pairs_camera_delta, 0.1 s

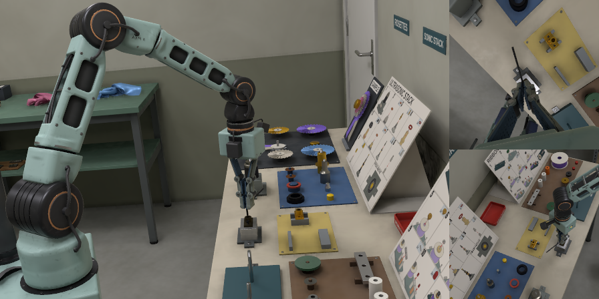R 55 125 1395, 9 94 32, 88 7 -48, 3. Base. Camera 646, -10 -94 -31

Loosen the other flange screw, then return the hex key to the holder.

position x=+1 y=+1 z=+0 rotation rx=+1.1 ry=+15.2 rz=+4.9 grip=-3
